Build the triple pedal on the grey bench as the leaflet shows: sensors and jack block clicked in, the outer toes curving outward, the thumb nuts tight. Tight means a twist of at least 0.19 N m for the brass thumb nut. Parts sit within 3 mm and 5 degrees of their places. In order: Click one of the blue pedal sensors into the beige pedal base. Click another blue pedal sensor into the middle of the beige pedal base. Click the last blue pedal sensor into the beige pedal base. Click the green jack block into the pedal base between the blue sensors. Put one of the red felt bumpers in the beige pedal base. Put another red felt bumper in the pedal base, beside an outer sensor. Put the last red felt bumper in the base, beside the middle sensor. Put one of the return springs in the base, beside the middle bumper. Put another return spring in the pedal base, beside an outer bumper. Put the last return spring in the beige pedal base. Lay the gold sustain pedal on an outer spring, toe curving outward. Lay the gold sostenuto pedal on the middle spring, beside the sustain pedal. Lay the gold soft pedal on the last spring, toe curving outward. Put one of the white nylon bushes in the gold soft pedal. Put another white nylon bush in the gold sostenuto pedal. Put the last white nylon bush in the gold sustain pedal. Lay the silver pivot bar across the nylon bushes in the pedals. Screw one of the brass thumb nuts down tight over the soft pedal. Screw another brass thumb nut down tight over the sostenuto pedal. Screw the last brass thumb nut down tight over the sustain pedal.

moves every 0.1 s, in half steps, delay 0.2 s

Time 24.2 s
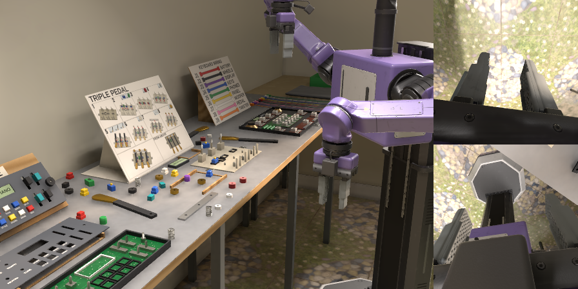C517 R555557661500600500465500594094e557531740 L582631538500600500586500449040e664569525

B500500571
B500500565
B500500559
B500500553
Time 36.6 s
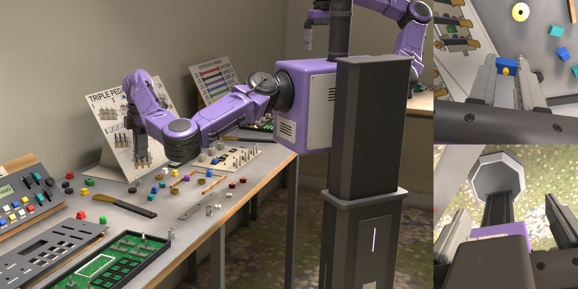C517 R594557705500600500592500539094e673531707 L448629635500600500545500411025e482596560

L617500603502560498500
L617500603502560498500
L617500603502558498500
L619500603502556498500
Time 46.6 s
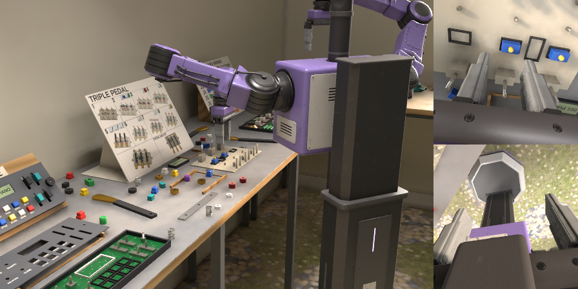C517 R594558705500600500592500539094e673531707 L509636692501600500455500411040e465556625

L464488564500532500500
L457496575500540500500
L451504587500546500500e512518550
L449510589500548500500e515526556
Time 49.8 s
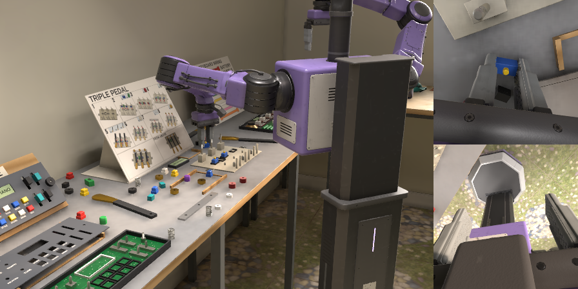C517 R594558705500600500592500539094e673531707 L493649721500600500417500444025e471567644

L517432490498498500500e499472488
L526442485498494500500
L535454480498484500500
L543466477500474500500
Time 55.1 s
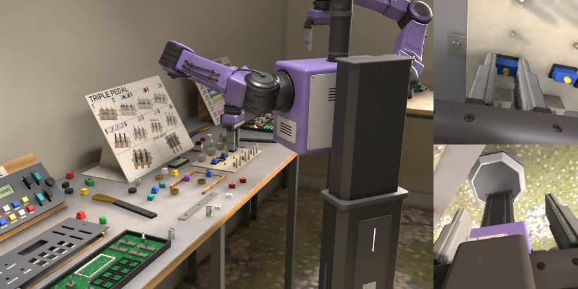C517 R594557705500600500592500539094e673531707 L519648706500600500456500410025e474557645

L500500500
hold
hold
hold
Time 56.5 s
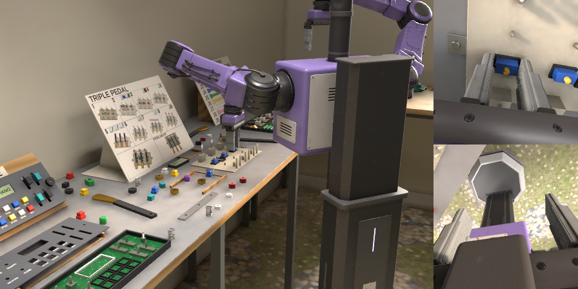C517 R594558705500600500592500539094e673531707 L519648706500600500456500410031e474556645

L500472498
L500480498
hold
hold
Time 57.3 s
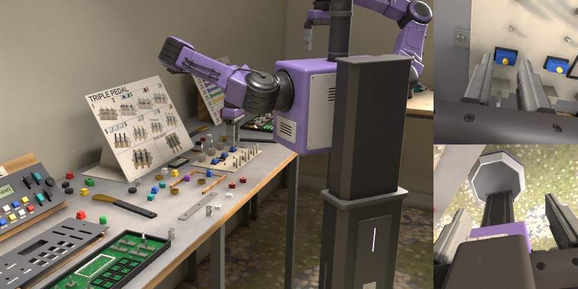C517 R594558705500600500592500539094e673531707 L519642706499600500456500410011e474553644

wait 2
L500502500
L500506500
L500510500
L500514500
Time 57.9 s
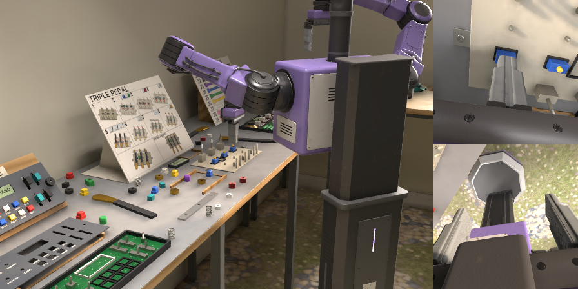C517 R594558705500600500592500539094e673531707 L519642706499600500456500410000e474553644

L500514500
L500514500e496514502
L500512500
L500514498
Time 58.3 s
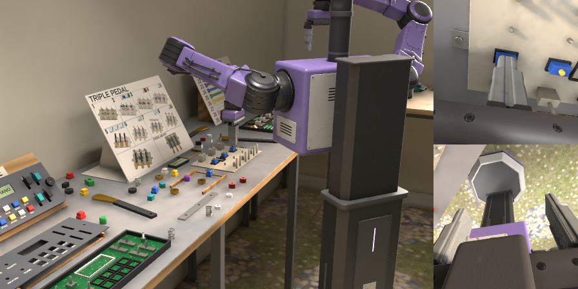C517 R594558705500600500592500539094e673531707 L519644706499600500456500410000e474554644

L500520498
L500524498
L500528498
L500532498498500498500
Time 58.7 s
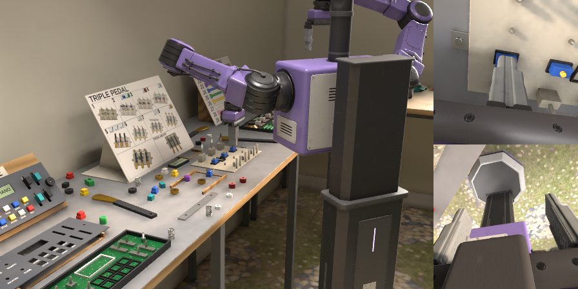C517 R594557705500600500592500539094e673531707 L519644706499600501456500410000e474555644

L498502502500500500500
L498502500498500498500
hold
L500502500
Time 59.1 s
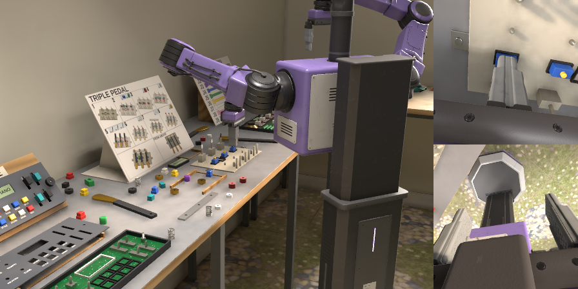C517 R595557705500600500592500539094e673531707 L519645706499600501456501410000e474555644

hold
hold
L500492498498500500500
L500484498
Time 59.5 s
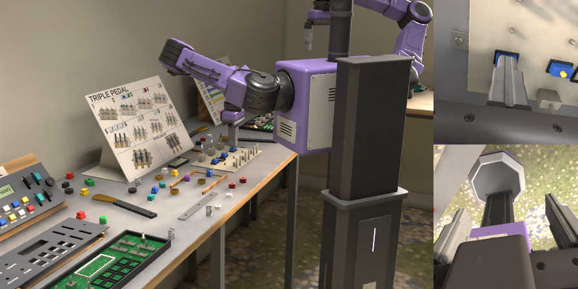C517 R594557705500600500592500539094e673531707 L519645706500600501456500410000e474555644

L502482498
hold
hold
hold
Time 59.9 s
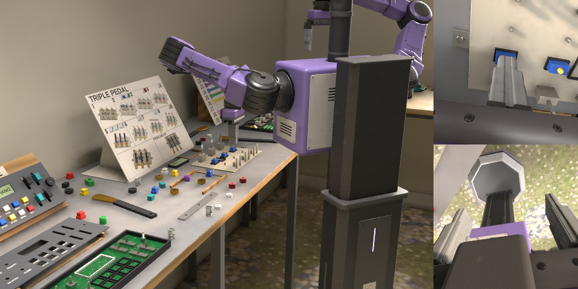C517 R594558705500600500592500539094e673531707 L519642706500600500456500410000e474553644

hold
L498480500
L495458495498502500540e492490481
L479442477500506500540e481486455
L457446455500514500528e468492428
L428462427502524502500e455506392
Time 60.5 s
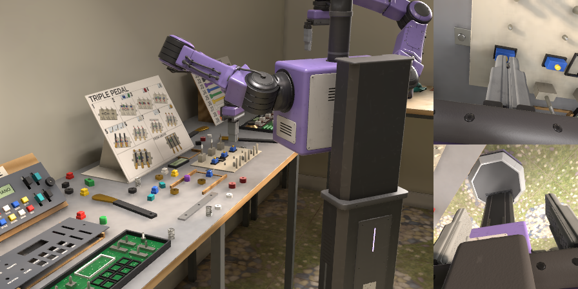C517 R594558706500600500592500539094e673531707 L519639706500600500456500410018e474552642

L407482404502534502500e450532365
L394494391502544504500e453556341
L393500386502550504500e468580331
L393500386502556504500
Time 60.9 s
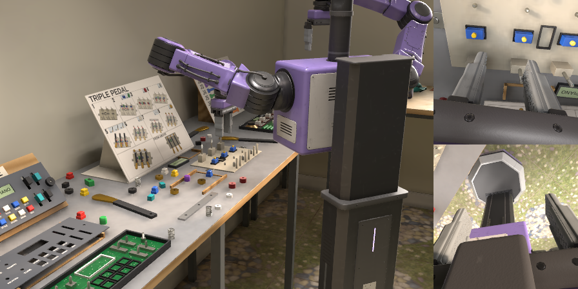C517 R594558705500600500592500539094e673531707 L505631692499600502442501419046e464556617

L393502386502560504500
L393500386503564504500
L393502386503566506500
L393500386505568507500
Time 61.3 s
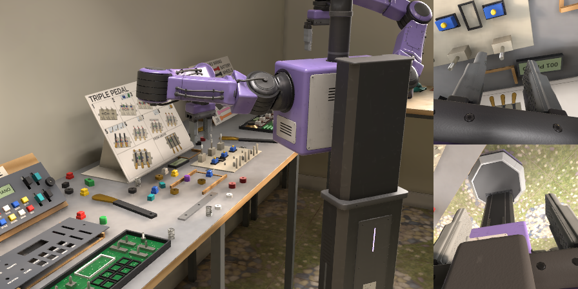C517 R594558705500600500592500539094e673531707 L485631672498600505417501444046e464578584

L393502386503570504500
L393502386504572502500
L395502387504572502500
L395500385506570503500
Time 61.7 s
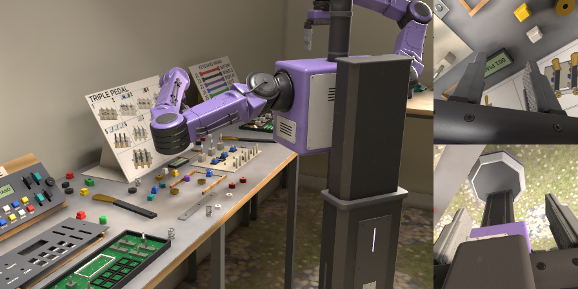C517 R594558705500600500592500539094e673531707 L468630654499599510402501479046e476596568

L393500384506568501500
L393500388504566498500e518508488
L390500396502562498500e495482493
L389500416502556498500e473464503
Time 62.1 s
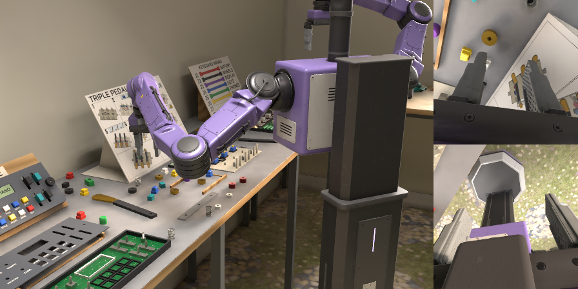C517 R594558705500600500592500539094e673531707 L446630631505599515404501528046e489608560

L386500440504550500500e457464521
L388500474504542500500e440468545
L389502503502538500500e430466564
L394508530502534500500
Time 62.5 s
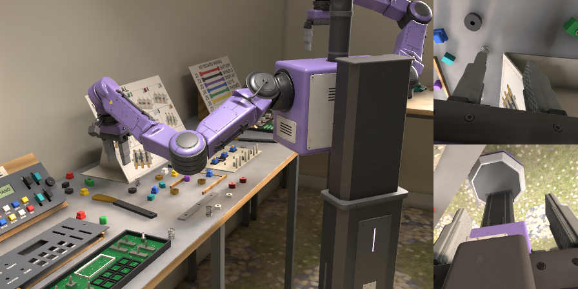C517 R594558705500600500592500539094e673531707 L429630618511598515418501557046e485603561

L400518540502530500500e429434574
L426528531500522502500
L456532515500514504500
L481524504
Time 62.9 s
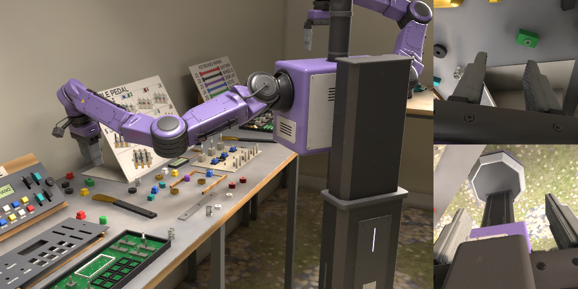C517 R594558705500600500592500539094e673531707 L407633623517598513434502575046e470591576

hold
hold
hold
L505514507
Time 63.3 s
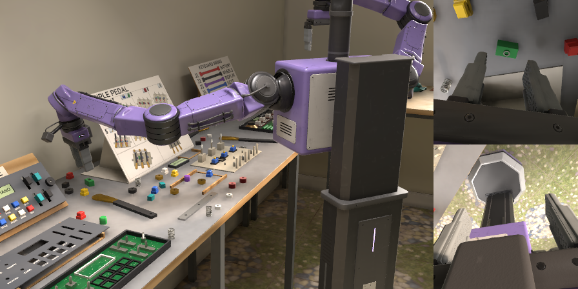C517 R594558705500600500592500539094e673531707 L404637624517598512437501578046e469590578

L511530511
L511546511
L507550507
L502546502
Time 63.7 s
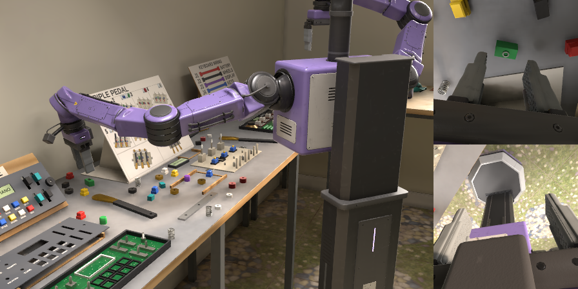C517 R594558705500600500592500539094e673531707 L405640625516598512437501578046e469592577

L500538500
L500522500
hold
hold
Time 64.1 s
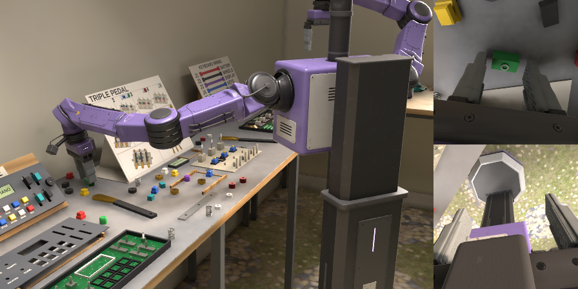C517 R594558705500600500592500539094e673531707 L405648625516598512437501578046e470593577

hold
L500500500500500500474
hold
hold
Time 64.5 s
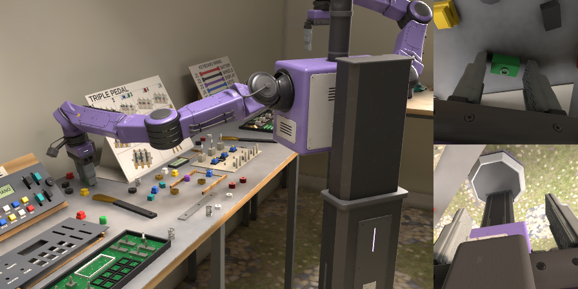C517 R594558705500600500592500539094e673531707 L405649625516598512437500578046e470593577

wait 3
L502478500
L502452498
L511420491
L522406483500504498500
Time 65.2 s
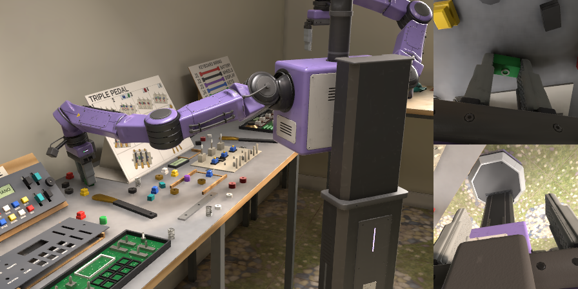C517 R594558705500600500592500539094e673531707 L405648625516598512437500578031e470593577

L543416465500516498500
L560440451500528498500e531524459
L576468441500540498500e545530447
L585486444498548498500e550512438
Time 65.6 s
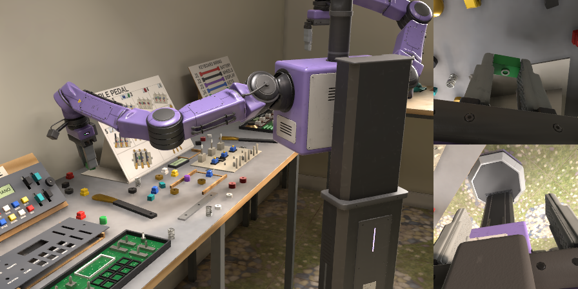C517 R594558705500600500592500539094e673531707 L409633623516598513439500580031e471592574

L597496467498556498500e548488435
L607500497498564498500e541476443
L615500536498578498500e525472463
L619500565498590498500e506478487
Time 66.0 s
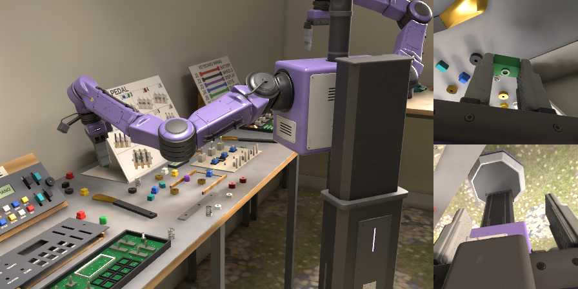C517 R594558705500600500592500539094e673531707 L423629613518598508464499593031e480596563

L617500585498600496500
L614502592500606496500
L609502596500608496500
L605500597500610496500
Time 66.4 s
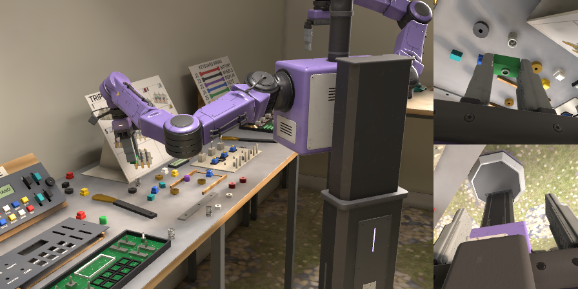C517 R594558705500600500592500539094e673531707 L447629624519598494524501597031e481591560

L605500599500610498500
L605500599502610498500
L608500604502608498500
L610500606500606498500
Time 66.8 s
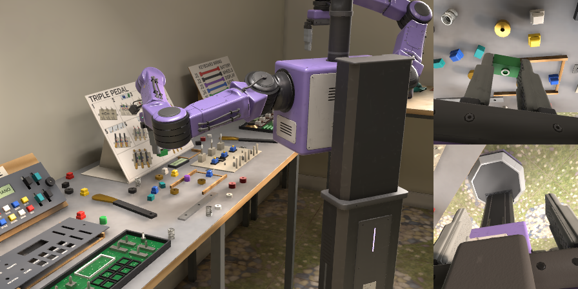C517 R594558705500600500592500539094e673531707 L464629639513598483575501566031e474588568

L610500608500602498500
L610502608502596498500
L608506606502582496500
L603516599502568496500
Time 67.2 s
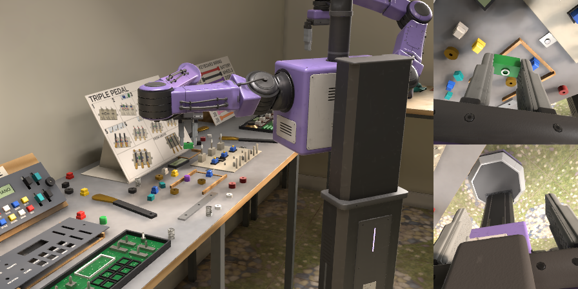C517 R594558705500600500592500539094e673531707 L483629658500597478600501505031e463573589

L585536581502546496500
L565556562502530496500
L540564537
L520556519
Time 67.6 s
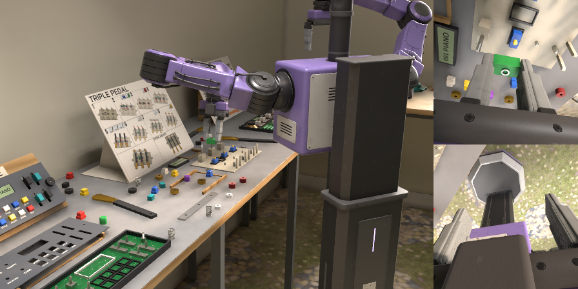C517 R594558705500600500592500539094e673531707 L501631676491597479592501461031e463558618

L505536505
hold
hold
hold
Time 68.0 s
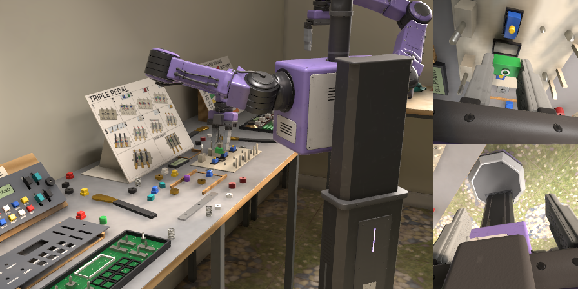C517 R594558705500600500592500539094e673531707 L507641680491598480590500456031e465560627

L500500502
L500502502
L500504504
L500508502
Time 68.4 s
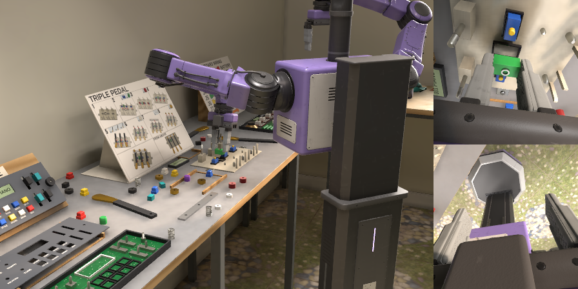C517 R594558705500600500592500539094e673531707 L507642681491598481590500456031e465560627

L502510502
L502512500
L500512500502500500500
L500512500
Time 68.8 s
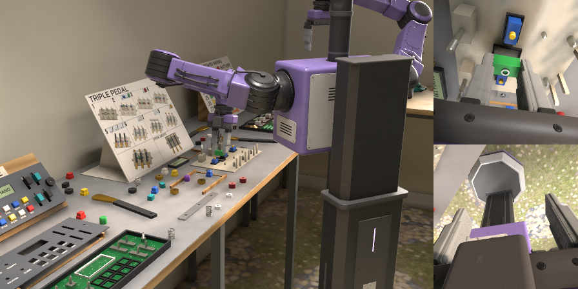C517 R594558705500600500592500539094e673531707 L507643681491598481590500456031e465560628

L500510500
L500510498
L500510500
L500512500
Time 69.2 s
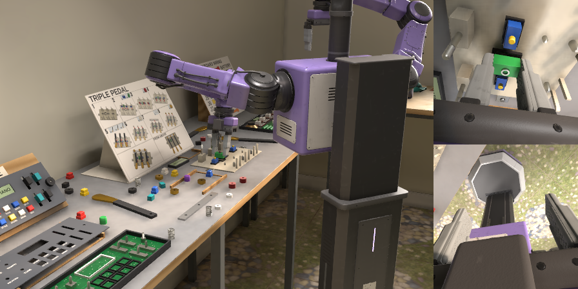C517 R594558705500600500592500539094e673531707 L507646681491598482590500456031e465561629

L500512500
L500500500
hold
hold
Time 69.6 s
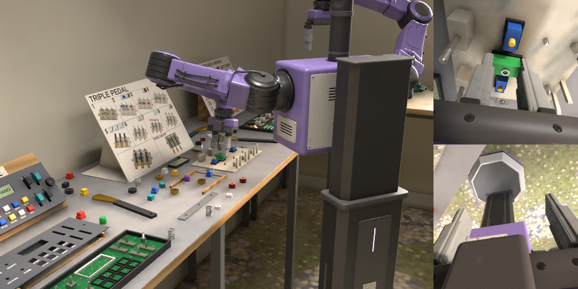C517 R594557705500600500592500539094e673531707 L507646681491598482590501456031e465562629

hold
hold
hold
hold
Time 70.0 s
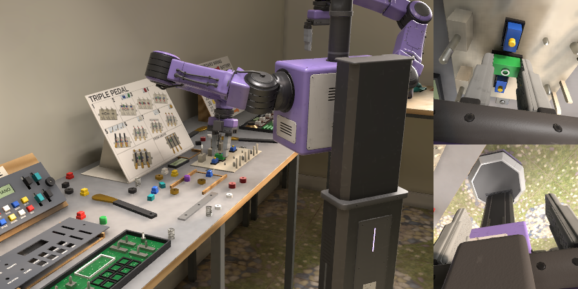C517 R594558705500600500592500539094e673531707 L507646681491598482590500456031e465562629

L500498500
hold
L500500500498500500500
L500502500
hold
L498502500
hold
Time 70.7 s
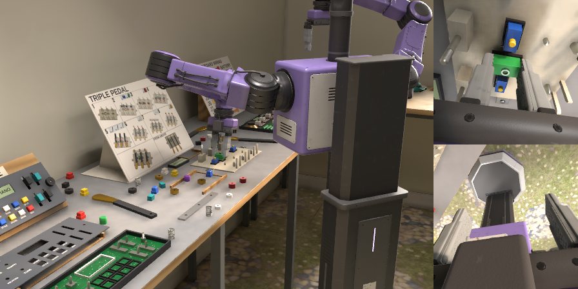C517 R594558705500600500592500539094e673531707 L507646681491598481590500456031e465561629

L498502498
L500502498
hold
L502500500
hold
